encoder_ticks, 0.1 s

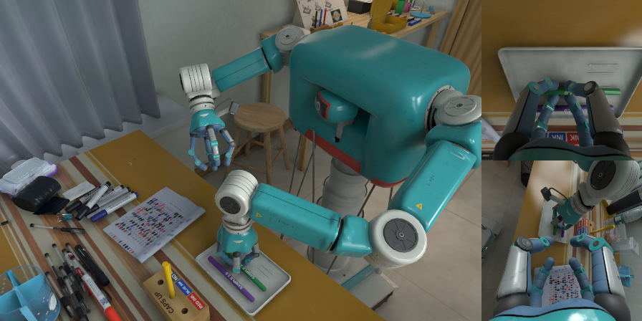R joints 60 35 -32 108 77 -73 84, 489 -25 185, 21 73 -65, 96 -29 -2, 39, tips 0 -26 123, 26 0 123, 0 26 123, -26 0 123. L joints 67 28 -50 80 64 -101 19, 528 128 17, 0 0 -100, -81 59 0, 17, tips 0 15 124, 16 0 124, 0 -15 124, -16 0 124. Torso joints 324. Base. Camera 787 529 680, -44 -66 -61, -83 55 0
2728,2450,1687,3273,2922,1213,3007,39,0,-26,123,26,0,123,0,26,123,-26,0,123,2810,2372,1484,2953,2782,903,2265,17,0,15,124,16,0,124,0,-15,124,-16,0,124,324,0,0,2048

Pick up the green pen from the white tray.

2728,2450,1687,3272,2922,1213,3007,39,0,-26,123,26,0,123,0,25,122,-26,0,123,2810,2372,1484,2953,2781,904,2265,0,0,-8,108,-18,0,98,0,18,98,18,0,98,324,0,0,2048
